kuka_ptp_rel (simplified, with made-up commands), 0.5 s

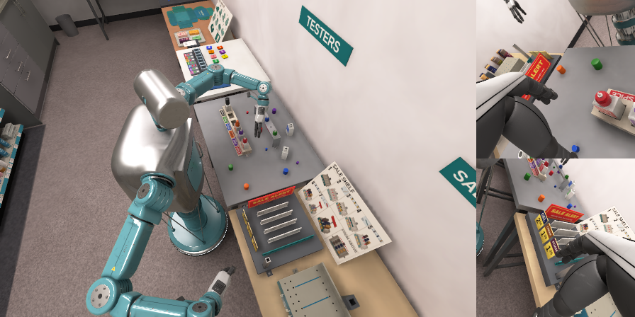R joints 124 116 -114 108 113 -81 -67, 281 -485 187, 0 0 -100, 51 86 0, 96, tips 15 -12 123, 21 106 124, 4 106 125. L joints 78 64 -76 91 118 -77 -75, 444 299 168, -1 0 -100, 11 99 0, 96, tips 15 12 123, 24 -103 125, 6 -106 125. Torso joints 342. Base. Camera 360 -557 1114, -2 56 -83, 100 1 -2

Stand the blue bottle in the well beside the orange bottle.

R: PTP_REL {A1 0.12, A2 -0.78, A3 -0.76, A4 -1.22, A5 0.29, A6 0.30, A7 -0.59}
L: PTP_REL {A1 0.19, A2 -0.84, A3 -0.13, A4 -0.68, A5 -0.25, A6 -0.16, A7 0.31}
SET_base({forward 16.8, left -13.8, turn_left -1.29})
